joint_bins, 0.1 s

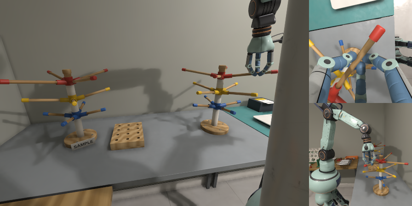R joints 24 6 108 -10 51 -158, 398 -222 323, 8 -23 -97, -76 62 -21, 10, tips 0 -16 148, 8 7 147, -10 7 147. Torso joints 285. Base. Camera -135 335 401, 93 -16 -33, -18 -98 -2

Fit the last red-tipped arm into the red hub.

128 128 129 128 128 129 0 128 128 128 128 128 128 128 128 128 128 128 128 128
